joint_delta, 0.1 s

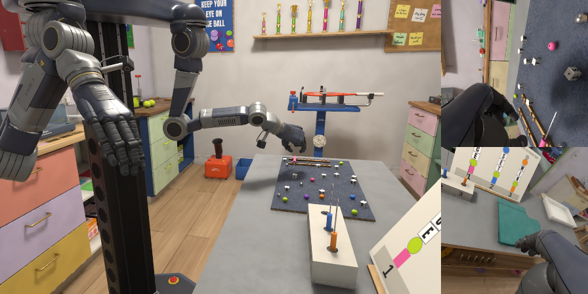R joints 82 29 -75 140 29 -104 18, 355 -240 250, 0 0 -100, 100 0 0, 96, tips 15 -12 123, 21 106 124, 4 106 125, -13 107 122, -28 104 102. L joints 13 -10 20 105 -26 -46 -20, 343 503 87, -17 66 -73, -96 -28 -3, 13, tips 15 -27 124, 16 -66 125, 7 -44 74, -10 -40 66, -21 -39 60. Torso joints 667. Base. Camera 826 -493 412, -64 72 -28, 75 66 -2

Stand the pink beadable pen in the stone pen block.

L524530532451500511493501t500500500i500500500m500500499r500500500l500499499 B500500500
